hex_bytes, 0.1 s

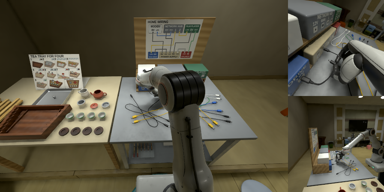R 136 623 694, 3 95 31, 100 -5 5, 0, tips 25 52 154, 26 80 157, 9 64 89, -14 61 80, -31 59 72. Base. Head -2 42. Camera 651, 0 67 74, 100 0 0

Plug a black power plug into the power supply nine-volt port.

800800800800800800FF88008008008008008008008008008007F380F8027FA810800800800800800
